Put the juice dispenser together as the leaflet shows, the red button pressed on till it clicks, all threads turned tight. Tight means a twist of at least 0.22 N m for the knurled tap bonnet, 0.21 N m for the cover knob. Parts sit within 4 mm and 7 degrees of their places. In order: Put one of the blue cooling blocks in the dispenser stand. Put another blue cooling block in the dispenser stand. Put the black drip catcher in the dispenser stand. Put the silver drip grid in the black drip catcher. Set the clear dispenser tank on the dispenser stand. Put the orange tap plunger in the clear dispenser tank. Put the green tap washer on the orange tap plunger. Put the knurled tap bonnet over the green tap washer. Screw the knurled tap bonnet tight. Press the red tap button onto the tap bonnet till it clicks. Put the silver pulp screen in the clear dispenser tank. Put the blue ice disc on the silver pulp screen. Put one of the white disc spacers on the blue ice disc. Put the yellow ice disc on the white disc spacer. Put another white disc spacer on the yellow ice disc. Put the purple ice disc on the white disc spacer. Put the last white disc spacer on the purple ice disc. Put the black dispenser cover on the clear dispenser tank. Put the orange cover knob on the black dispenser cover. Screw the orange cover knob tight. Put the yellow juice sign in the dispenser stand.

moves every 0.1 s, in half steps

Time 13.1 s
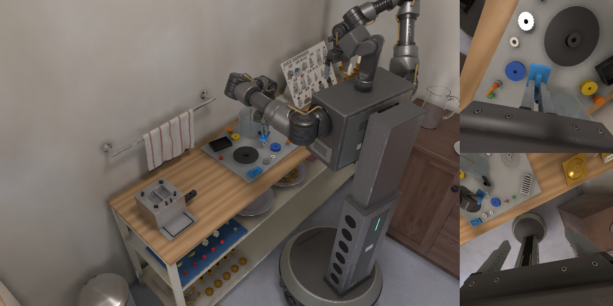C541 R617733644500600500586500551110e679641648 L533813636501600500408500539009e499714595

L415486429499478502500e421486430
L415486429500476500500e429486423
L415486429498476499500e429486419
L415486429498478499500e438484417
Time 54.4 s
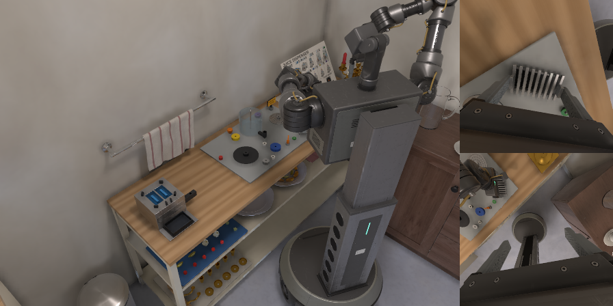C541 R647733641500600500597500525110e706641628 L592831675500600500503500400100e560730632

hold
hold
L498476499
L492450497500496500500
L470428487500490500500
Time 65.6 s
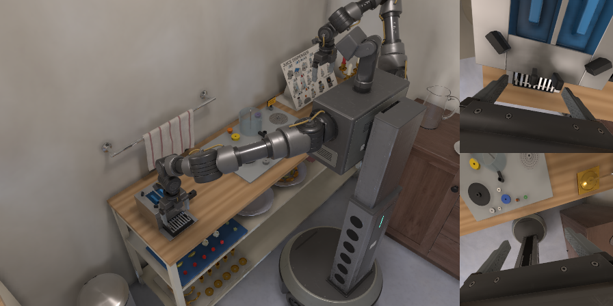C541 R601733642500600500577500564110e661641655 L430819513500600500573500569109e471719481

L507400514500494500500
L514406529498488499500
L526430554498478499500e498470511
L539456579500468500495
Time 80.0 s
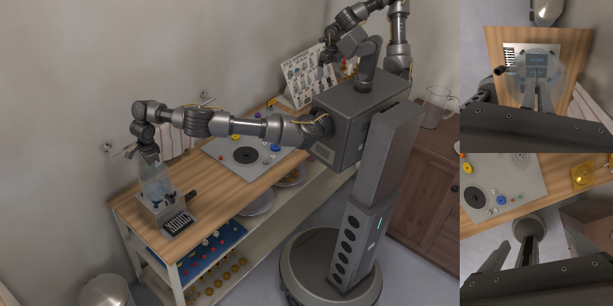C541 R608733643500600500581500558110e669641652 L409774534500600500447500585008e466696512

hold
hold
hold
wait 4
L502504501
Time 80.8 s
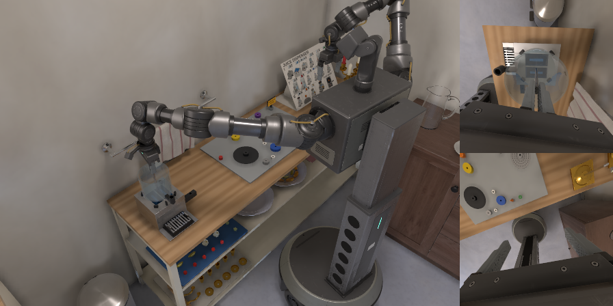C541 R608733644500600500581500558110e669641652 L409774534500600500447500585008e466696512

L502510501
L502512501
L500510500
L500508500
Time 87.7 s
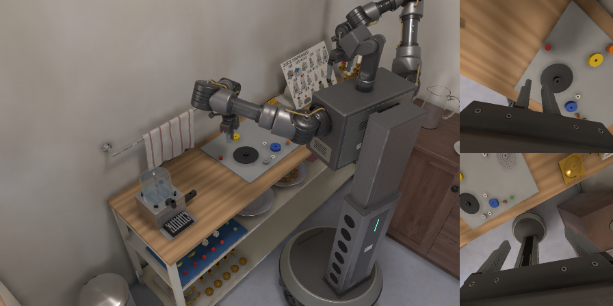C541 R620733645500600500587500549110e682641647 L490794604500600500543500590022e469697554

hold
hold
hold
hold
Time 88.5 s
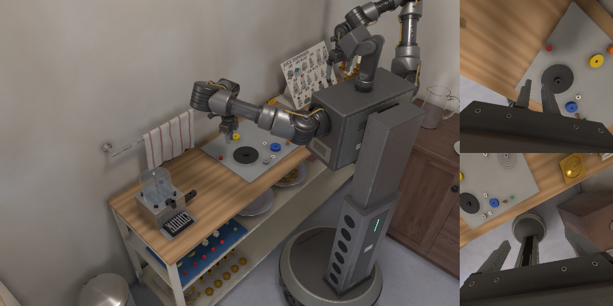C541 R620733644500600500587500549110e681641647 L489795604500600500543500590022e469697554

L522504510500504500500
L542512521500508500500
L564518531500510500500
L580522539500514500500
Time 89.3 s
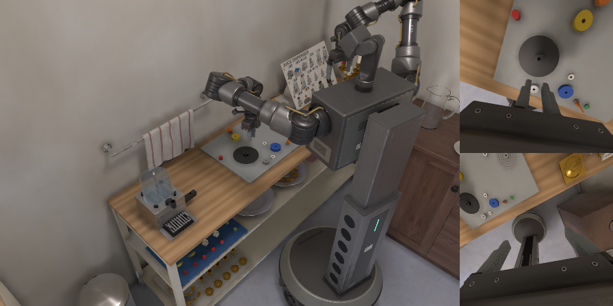C541 R620733645500600500587500549110e681641647 L519803618500600500558500581022e481702578

L591524544501516498500e561522575
L591526544501516498500
L592526545500516500500
L592526545500516500500
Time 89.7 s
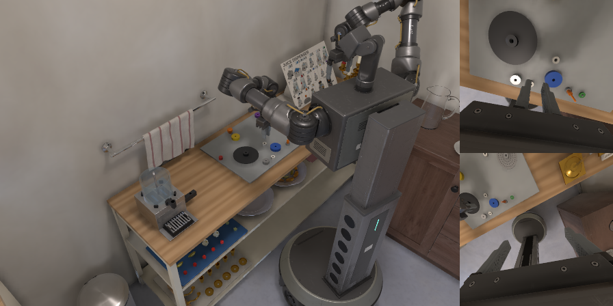C541 R620733644500600500587500549110e681641647 L538809628500600500567500574022e495707594

L591524547500516500500
L589526543502514501500
L586524541503514499500e579518548
L576522537501514498500
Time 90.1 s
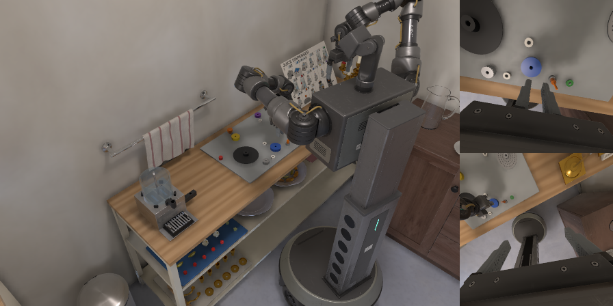C541 R620733645500600500587500549110e681642647 L555813636500600500574500567022e512712606

L563516532500512500500
L553514526500508500500
L535510516500506500500
L522506510
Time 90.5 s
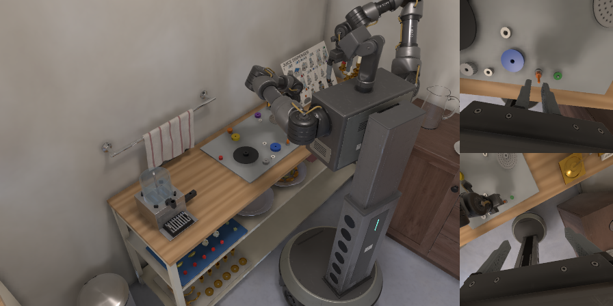C541 R620733645500600500587500549110e681642647 L567817642500600499579500562022e524715611

L508502506
hold
hold
hold
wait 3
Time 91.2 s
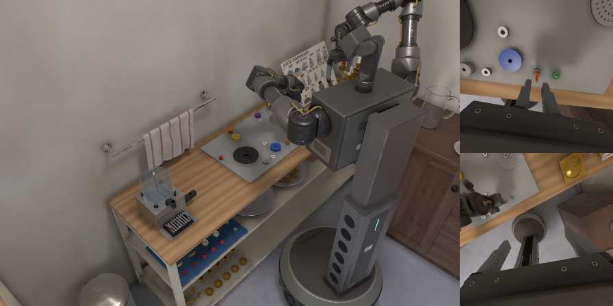C541 R620733645500600500587500549110e681642647 L567817642500600500579500561022e525716611

L500516500
L499530502
L499534502
L500530500
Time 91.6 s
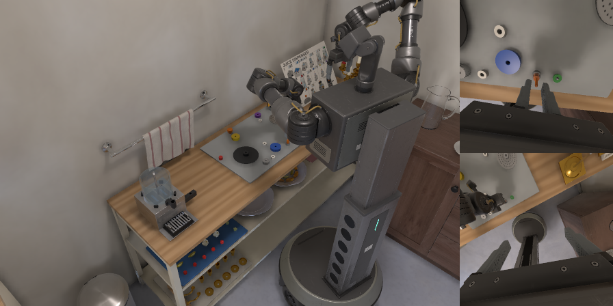C541 R620733645500600500587500549110e681642647 L567822643500600500579500562022e526719612

L501524498
L501516498
L499508502
hold
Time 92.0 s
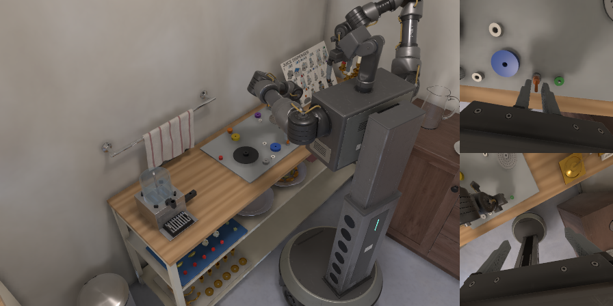C541 R620733644500600500587500549110e681642647 L567825643500600500579500562022e527722612

L500500500
L501498498500502500495
hold
hold
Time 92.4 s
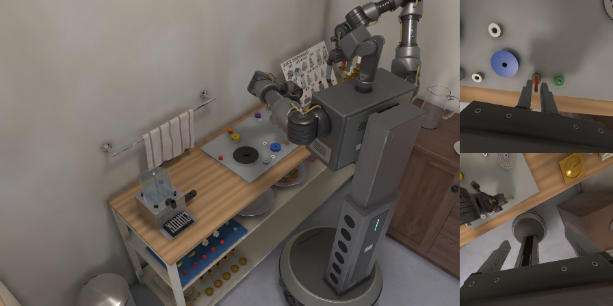C541 R620733645500600500587500549110e681642647 L567825642500600500579500561017e527722612

L500500500500500500495
hold
L500500500500500500497
hold
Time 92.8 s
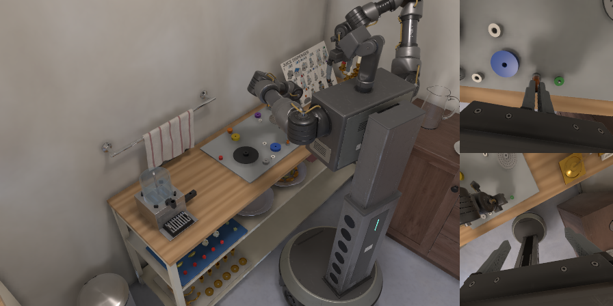C541 R620733645500600500587500549110e681642647 L567825643500600500579500561007e527722612

L500500500500500500497
hold
hold
hold
hold
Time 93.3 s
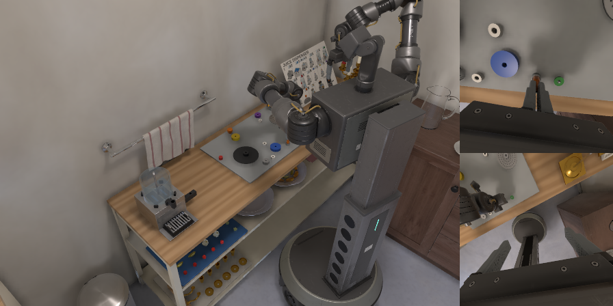C541 R620733645500600500587500549110e681642647 L567825643500600500579500561005e527722612

L498480499500500500504
L497460498500498500500
L481446489500492500500
L461444476500486500500
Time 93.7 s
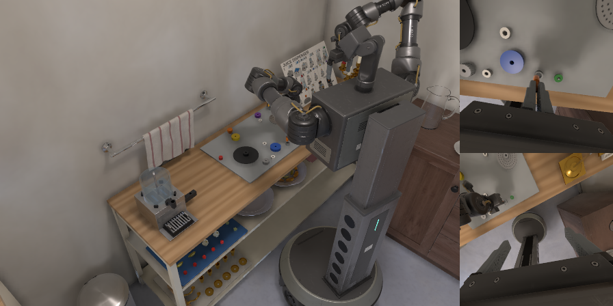C541 R620733645500600500587500549110e681642647 L566819642500600500578500563005e524717611

L438456463500480500500e430460472
L420472454500474500500e416470460
L411478450500472500500e413478451
L410478447498472499500e413480444
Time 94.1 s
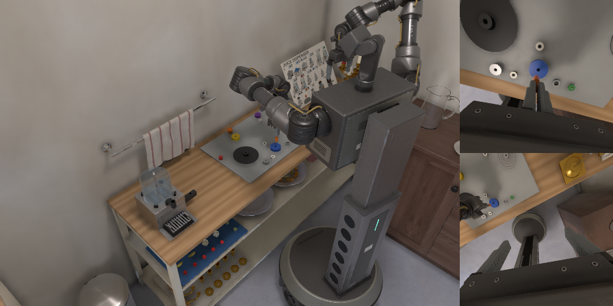C541 R620733645500600500587500549110e681641647 L548810632500600501564499577005e507711603

L412478448498470499500
L412480448500470500500
L411478450499472502500
L412478448499472502500
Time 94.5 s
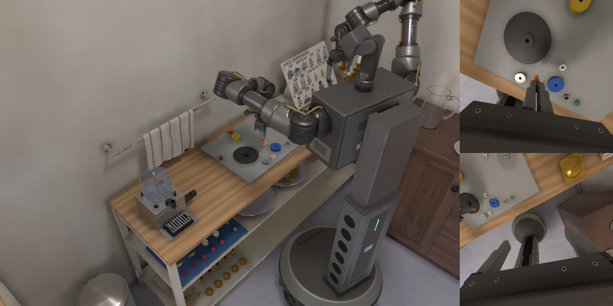C541 R620733644500600500587500549110e681641647 L529806621500600500546500589005e490707589

L412478448500470500500
L412480448500470500500e439482418
L417480451498474499500e452480424
L424482456497476501500
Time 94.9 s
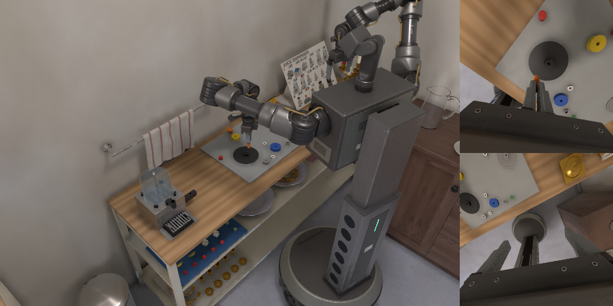C541 R620733644500600500587500549110e681641647 L511802610501600500527500596005e477703572

L440484464499480502500
L451488472500484500500
L465492481500488500500
L477494487500492500500
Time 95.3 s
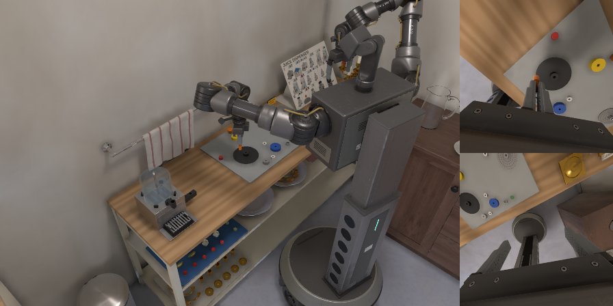C541 R620733644500600500587500549110e681642647 L501799605500600500516500599005e471702561

hold
L498498499
hold
L500500500
hold
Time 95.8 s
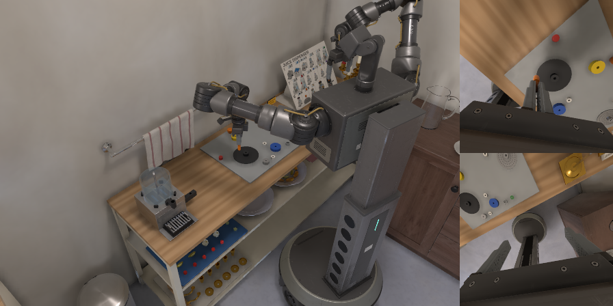C541 R620733645500600500587500549110e681642647 L501799604500600500515500599005e471702559

hold
B500500505
B500500519
B500500537
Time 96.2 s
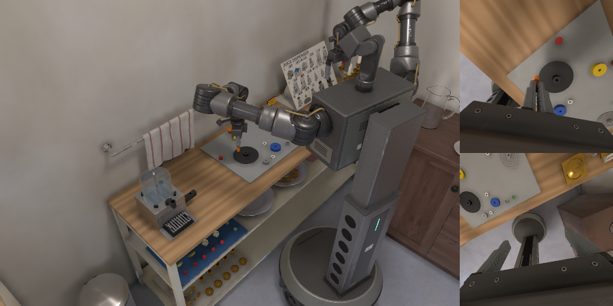C541 R617733645500600500585500552110e679642648 L499799600500600500512500599005e470702556

L497500498 B500500553
R493498496 L496502495 B500500559
B500500558
L501500498 B500500548
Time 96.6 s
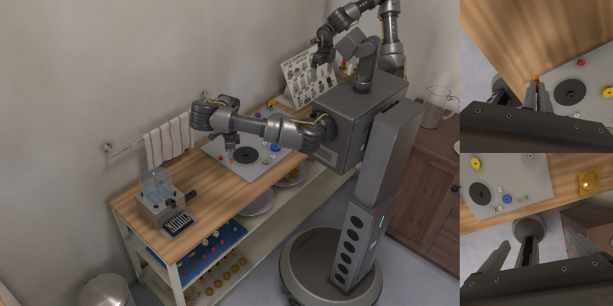C541 R600733642500600500576500565110e660641656 L490799580500600500497500600005e469702531

B500500532
hold
R507502504 L503498507
hold
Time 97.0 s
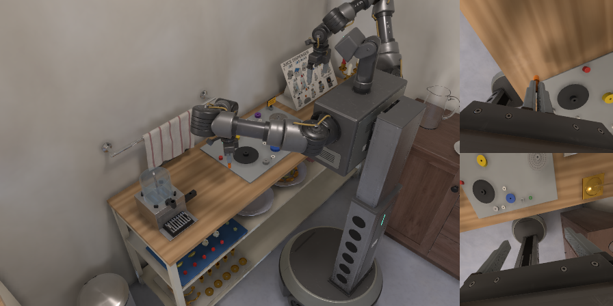C541 R595733641500600500573500569110e653641658 L488799573500600500491500600005e470702522

R502500501
hold
hold
hold
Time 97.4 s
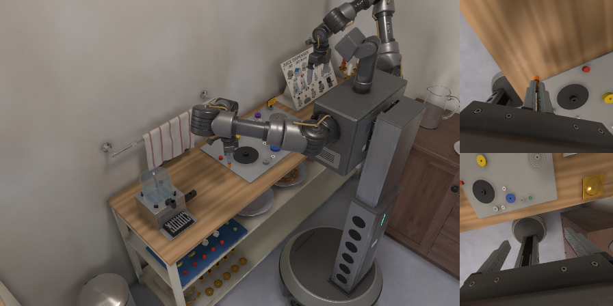C541 R595733641500600500573500569110e654642658 L488799573500600500491500600005e470702522

hold
L498498499500498500500
L484494484500492500500
L465490467500482500500
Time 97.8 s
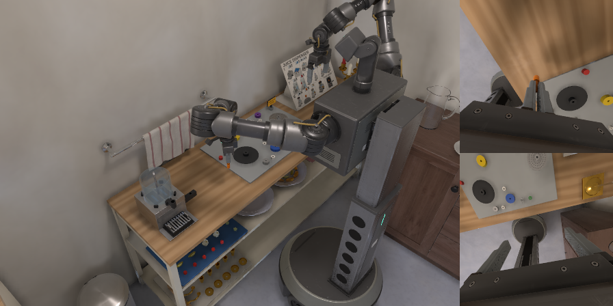C541 R595733641500600500573500569110e654642658 L486798571500600500487500599005e470702521

L445484446500472500500
L430478432500464500500
L425476425500460500500
L425476425500458500500e505490417
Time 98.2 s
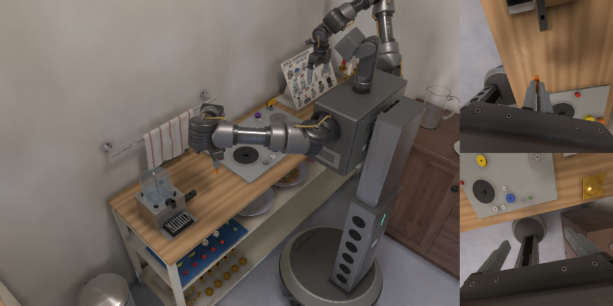C541 R595733641500600500573500569110e654642658 L474795559500600501465500594005e469701504

L423476424499458502500
L422476426499460502500
L422476426497460501500
L422476426498460499500
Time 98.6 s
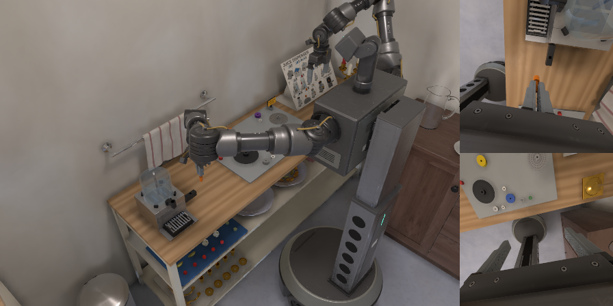C541 R595733641500600500573500569110e654642658 L457790543500600500439500579005e471700488

L422476426500460500500
L424478427499460502500e510498463
L427478429499460502500e509494472
L433478435499464502500
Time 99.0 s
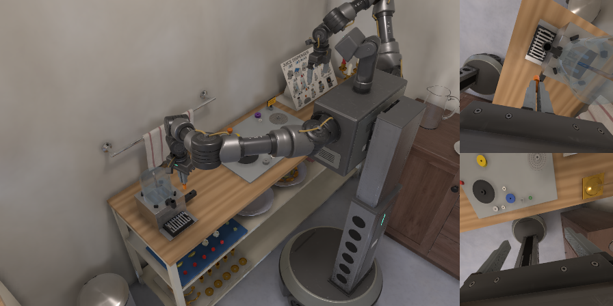C541 R595733641500600500573500569110e654641658 L439784526501600501416500555005e473700479

L445482446499470502500
L456486458499476502500
L467490470499484502500
L479494481500490500500
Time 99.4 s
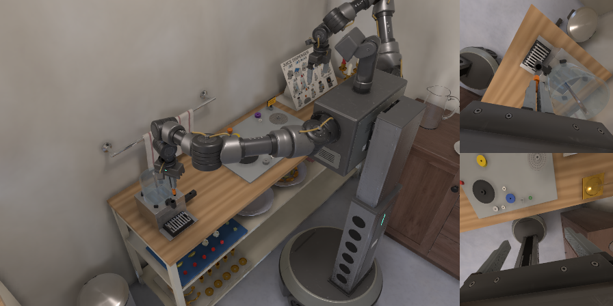C541 R595733641500600500573500569110e654641658 L430781518500600500409500541005e474700478

L491496492
hold
L500500500499500502500
L500500500
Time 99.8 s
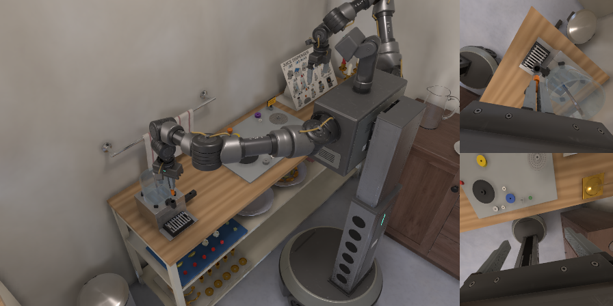C541 R595733641500600500573500569110e654641658 L430781517500600500408500540005e474700478

hold
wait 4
L497512491
L494526484
L494530484
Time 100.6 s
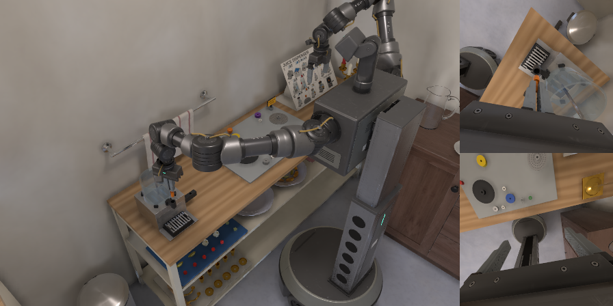C541 R595733641500600500573500569110e654641658 L429784515500600500408500540005e474701477

L497524491
L499518497
L500514500
L502512501
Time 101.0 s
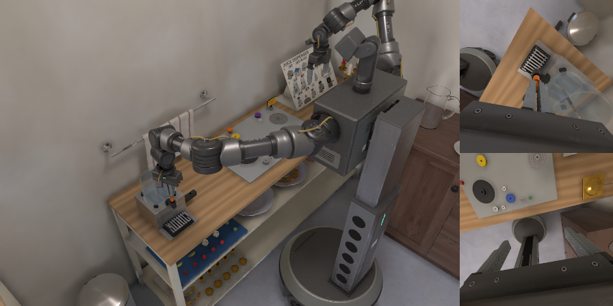C541 R595733641500600500573500569110e654641658 L428788514500600500408500540005e473703477

L502510501
L500506500
hold
L500500500
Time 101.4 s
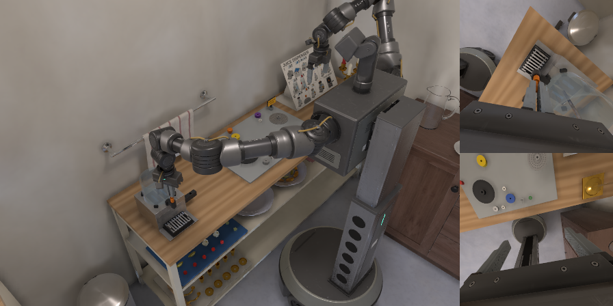C541 R595733641500600500573500569110e654641658 L428790514500600500408500540005e473704477

hold
L502502501
L500516500
L501530498
L500530500
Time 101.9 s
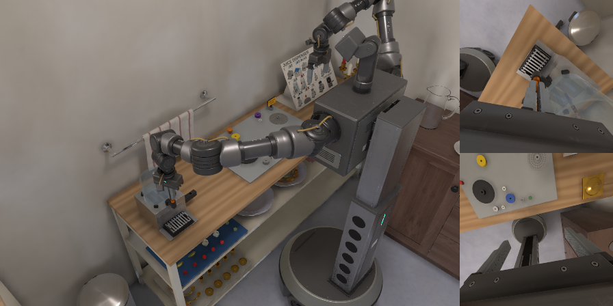C541 R595733641500600500573500569110e654641658 L429793514500600500408500540005e473705478

L500520500
L500510500
hold
hold
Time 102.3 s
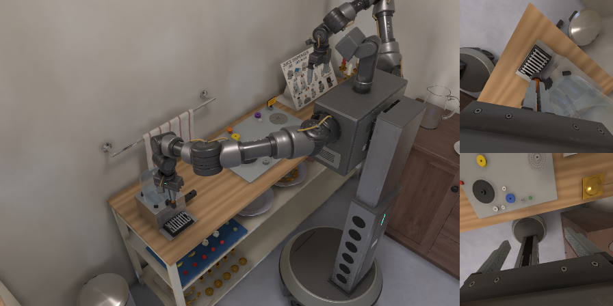C541 R595733641500600500573500569110e654641658 L429796514500600500408500540005e473706478

hold
L500500500498500499510
hold
L500500500500500500500
hold
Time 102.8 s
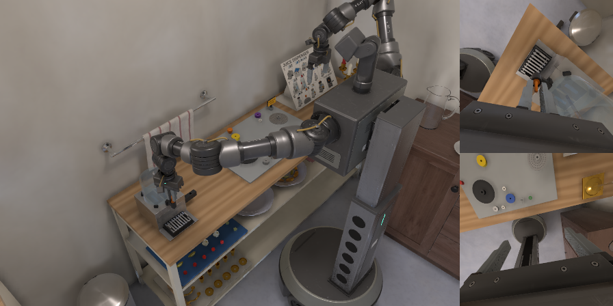C541 R595733641500600500573500569110e654641658 L428796514500600500408500540015e473706478

L500496500
L500474500
L505452503500500500525e504476493
L522448522500506500500e505470496
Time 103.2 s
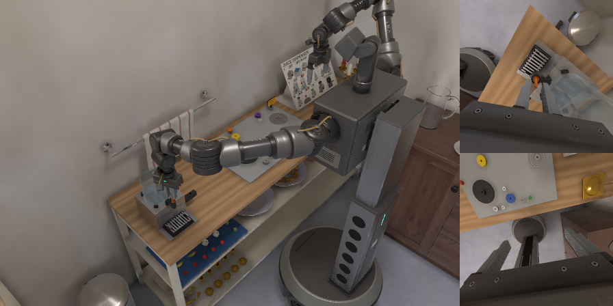C541 R595733641500600500573500569110e654641658 L429791514500600500408500540029e473704477

L543458543500514500500
L562486561500522500500
L573516571500526500500
L577532576499526497500
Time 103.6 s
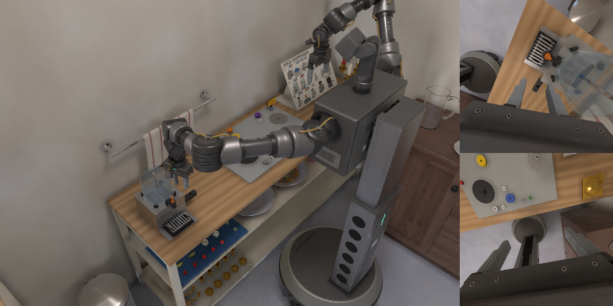C541 R595733641500600500573500569110e654642658 L441787526499600500415500552040e473702478

L576532577501526498500
L576532577501526498500e488498547
L578532577500526500500
L577530576500526500500
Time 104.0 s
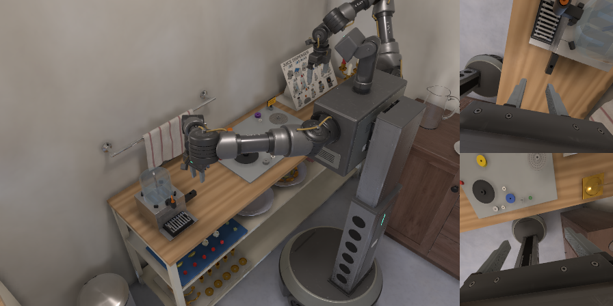C541 R595733641500600500573500569110e654642658 L457794542500600499426500567040e471702488

L577532576501526498500
L578534577501526498500
L575532575501526498500
L575530572501526498500e499510588
